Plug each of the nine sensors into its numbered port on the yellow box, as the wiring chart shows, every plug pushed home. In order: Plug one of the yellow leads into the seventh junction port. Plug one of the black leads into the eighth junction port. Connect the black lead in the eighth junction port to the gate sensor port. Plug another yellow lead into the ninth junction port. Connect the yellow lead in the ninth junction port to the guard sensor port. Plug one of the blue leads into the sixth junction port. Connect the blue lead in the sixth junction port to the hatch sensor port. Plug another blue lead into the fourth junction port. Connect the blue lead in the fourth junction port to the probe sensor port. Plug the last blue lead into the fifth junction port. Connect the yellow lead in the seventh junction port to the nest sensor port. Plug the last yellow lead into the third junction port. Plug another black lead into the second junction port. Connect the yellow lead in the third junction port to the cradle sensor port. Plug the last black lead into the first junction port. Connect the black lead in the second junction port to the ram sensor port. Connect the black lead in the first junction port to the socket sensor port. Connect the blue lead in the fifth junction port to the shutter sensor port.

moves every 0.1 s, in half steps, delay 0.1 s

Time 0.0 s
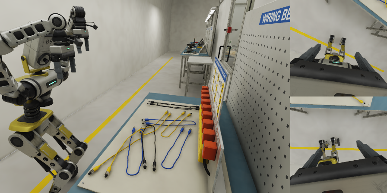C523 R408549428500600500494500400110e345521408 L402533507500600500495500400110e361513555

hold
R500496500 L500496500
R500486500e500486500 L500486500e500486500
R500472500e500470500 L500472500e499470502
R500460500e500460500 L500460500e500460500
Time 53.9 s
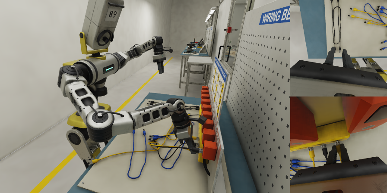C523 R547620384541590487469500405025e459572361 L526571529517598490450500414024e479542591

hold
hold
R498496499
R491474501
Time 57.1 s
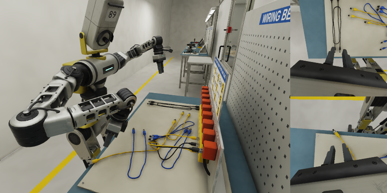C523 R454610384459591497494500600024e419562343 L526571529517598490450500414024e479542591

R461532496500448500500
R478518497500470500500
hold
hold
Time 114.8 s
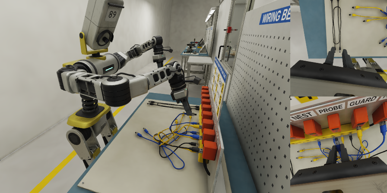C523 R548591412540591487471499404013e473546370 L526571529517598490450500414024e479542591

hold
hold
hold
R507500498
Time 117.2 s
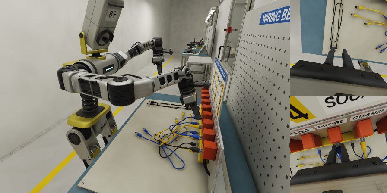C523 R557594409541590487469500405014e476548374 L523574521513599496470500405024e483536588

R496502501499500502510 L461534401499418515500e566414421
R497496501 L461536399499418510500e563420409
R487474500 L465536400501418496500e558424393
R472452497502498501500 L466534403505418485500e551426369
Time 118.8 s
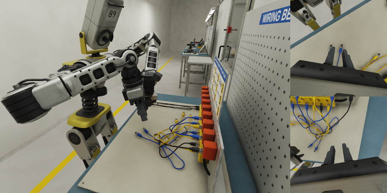C523 R489574374525597501503500400024e415544342 L489604435478592532582500557024e505521482

R403480449499486510500 L485510468506472506500
R423484460499488508500
R457492478
R486498491499498504500 L502500501
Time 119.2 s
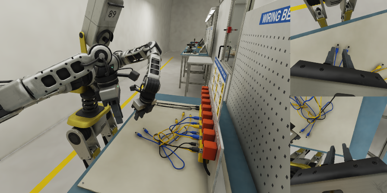C523 R473571366520598503512500401024e399546344 L487605431472591531574500567024e506527479

hold
hold
L500528500e511530499
L502558501500498500500e516554497
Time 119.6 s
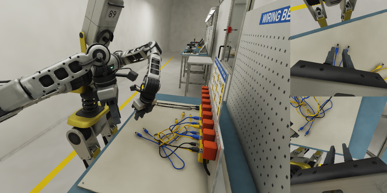C523 R473571366519598502512500401024e399546344 L488606430472591531574500567024e506527479

L502584501e516576495
L502592501500498500500e513582498
L499582502e509578499
L500562500
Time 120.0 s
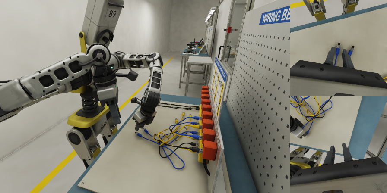C523 R473571366519598502512500401024e399546344 L488624431471590531573500568024e509542479

L500544500
L500532500e499526502
L500518500e501520503
R500500500
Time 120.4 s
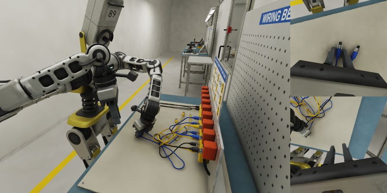C523 R473571366519598502512500401024e399546344 L488632431471590531573500568024e509552478

L500504500500500500476
hold
hold
hold
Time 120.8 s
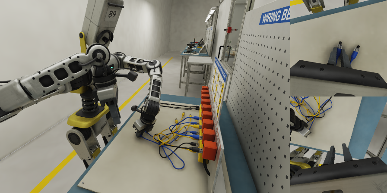C523 R472571366519598502512500401024e399546344 L488632431471590531573500568014e509552478

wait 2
L502476501
L510442501500504500500
L528410503499514497500
L544398502495526496500
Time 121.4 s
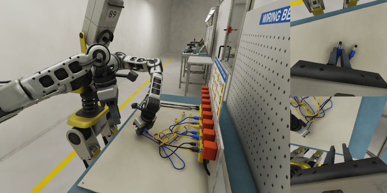C523 R473571366519598502512500401024e399546344 L489627431472591531574500567013e510548480

L556406502486546491500
L563424500477564488500
L566440498474574489500
L564452498477578494500
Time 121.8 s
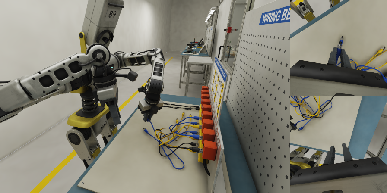C523 R473571366519598502512500401024e399546344 L500607431487595528592501540013e512535485

L561462499486582498500
L563470501496584499500
L565474502504584499500
L565474502509582497500
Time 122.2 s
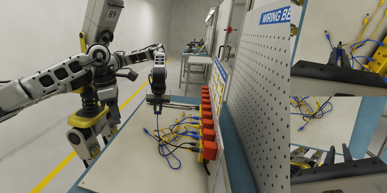C523 R473571366519598502512500401024e399546344 L514598431504598520598500480013e514530491

L563474501513582492500e494482498
L563474501514582488500e495480503
L565476500513582485500e498480512
L565482500509582484500
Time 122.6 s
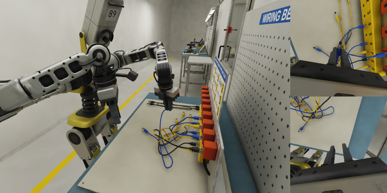C523 R473571366519598502512500401024e399546344 L528593431522595521569500427013e514527491

L564504498507582485500
L563532495504582487500
L556572495501578492500
L548598495499570497500
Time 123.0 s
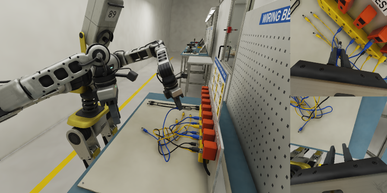C523 R472571366519598502512500401024e399546344 L543595431542591503507500400013e518529500

L544600493500554500500
L543584491500538500500
L539562490500522500500
L535544490
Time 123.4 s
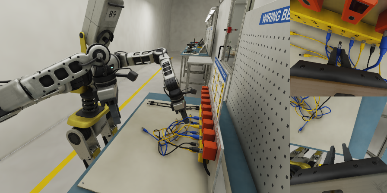C523 R473571366519598502512500401024e399546344 L553615429541591488471500404013e521541503

L521524492
hold
hold
hold
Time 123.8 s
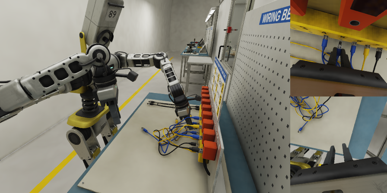C523 R473571366519598502512500401024e399546344 L557619428540591487469500405013e521544501

L507500498
L514500496500502500500
L517500493
L519500494498500499500
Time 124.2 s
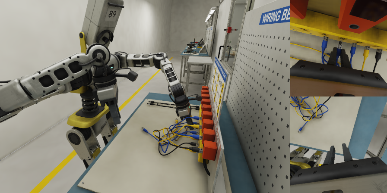C523 R473571366519598502512500401024e399546344 L558619428540591487469500405013e521544501

L520500492
L522500490
L521500492
L515500492
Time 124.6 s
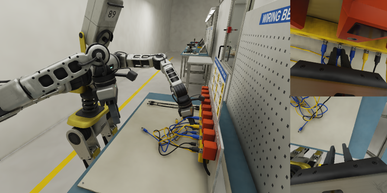C523 R472571366519598502512500401024e399546344 L561619427540591487469500405013e520546499

hold
hold
L505500497
L498500499
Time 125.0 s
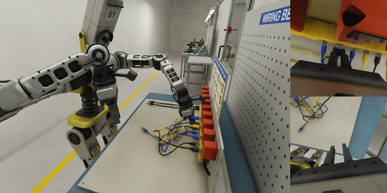C523 R472571366519598502512500401024e399546344 L561619427540591487469500405013e520546499

L496500499
L496500499500500500514
L496500499500500500510
hold
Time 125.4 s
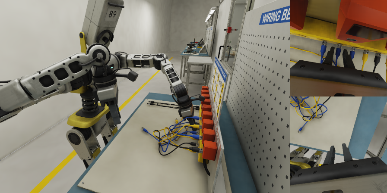C523 R473571366519598502512500401024e399546344 L561619427540590487469500405027e520545500

hold
L499496502
L492472504
L485442508500498500500
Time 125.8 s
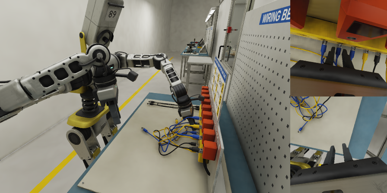C523 R473571366519598502512500401024e399546344 L561618427541590487469500405023e520545500

L486412517500492500500
L489396528500482500500
L489392539500466500500e491428522
L488402549501452503500e487434515
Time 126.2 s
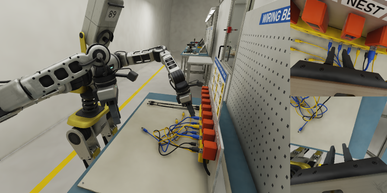C523 R473571366519598502512500401024e399546344 L557596433543590492483499402023e520530506

L486438556501434503500e486452504
L483478560501420504500e491478495
L480498561500416506500
L481502559497416510500
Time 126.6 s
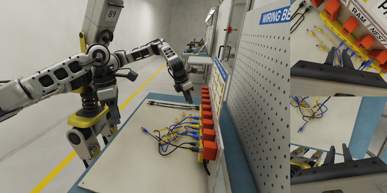C523 R472571366519598502512500401024e399546344 L554588443539591511529500404023e518524507

L479508558494416511500
L477520558493416508500
L479542558501416503500
L479560556509418497500
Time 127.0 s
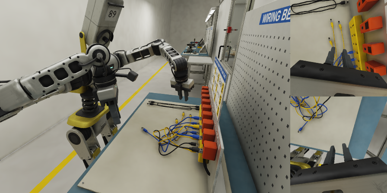C523 R473571366519598502512500401024e399546344 L549593458519594530584500446023e519527509

L483560547512430495500
L486548536510446495500
L491528520507470498500
hold
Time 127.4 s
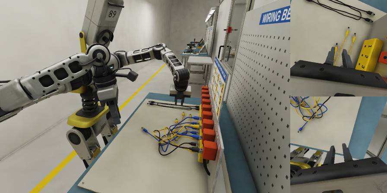C523 R473571366519598502512500401024e399546344 L546603465507591541598500482023e521531509

L500500500
hold
hold
hold
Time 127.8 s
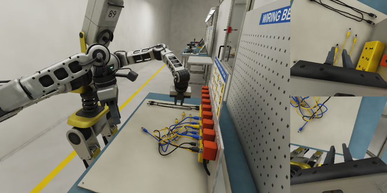C523 R473571366519598502512500401024e399546344 L546603466506591542599500484023e521532508

hold
hold
hold
hold
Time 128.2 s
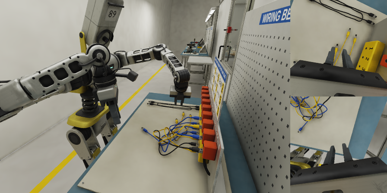C523 R473571366519598502512500401024e399546344 L546603466507591542599500484023e521532508

hold
hold
hold
hold
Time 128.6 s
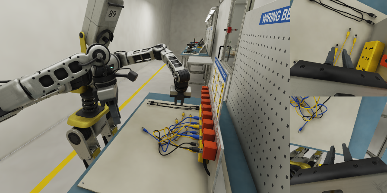C523 R473571366519598502512500401024e399546344 L546603466507591542599500484023e521532508

hold
hold
hold
hold
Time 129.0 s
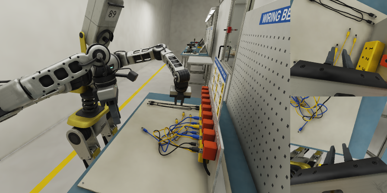C523 R473571366519598502512500401024e399546344 L546603466507591542599500484023e521532508

hold
hold
hold
hold
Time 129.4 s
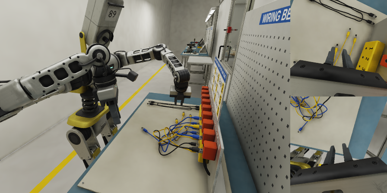C523 R473571366519598502512500401024e399546344 L546603466507591542599500484023e521532508

hold
hold
hold
hold
